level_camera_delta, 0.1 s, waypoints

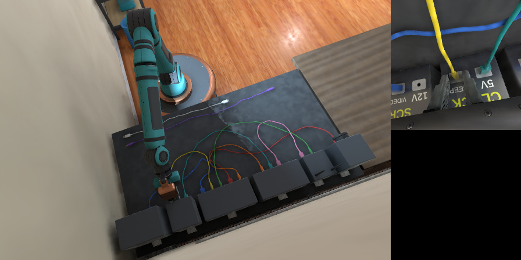R -207 1083 121, 24 65 -72, 95 0 32, 24. Camera 1133, -10 92 38, 99 11 0

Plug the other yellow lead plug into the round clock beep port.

R500496502499500500499
